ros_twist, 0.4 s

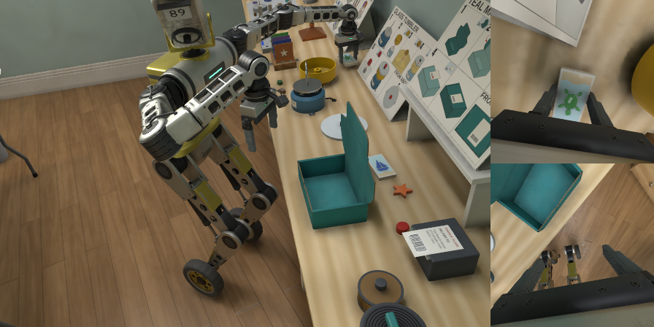R 400 -199 235, 0 0 -100, 0 -100 0, 110. L 307 709 30, 0 0 -100, -75 -66 0, 55. Base. Camera 931 -994 889, -48 63 -61, 85 51 -14

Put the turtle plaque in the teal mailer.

right_twist: {linear: {x: 0.000, y: 0.000, z: 0.000}, angular: {x: 0.00, y: 0.00, z: 0.00}}
right_gripper: {position: 0.110}
left_twist: {linear: {x: 0.009, y: -0.043, z: 0.204}, angular: {x: 0.00, y: 0.00, z: 0.00}}
left_gripper: {position: 0.044}
cmd_vel: {linear: {x: 0.000, y: 0.000}, angular: {z: 0.000}}
